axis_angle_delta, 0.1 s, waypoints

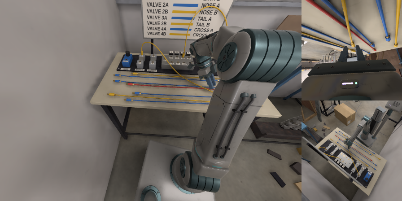R 486 -75 51, -30 -60 -74, 89 -45 0, 25. Base. Camera -4 168 454, 59 14 -79, 24 -97 0

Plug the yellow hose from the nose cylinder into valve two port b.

position: -1.1 -2.8 -0.7; rotation: -0.01 0.01 1.00 4.9; gripper: 2.1
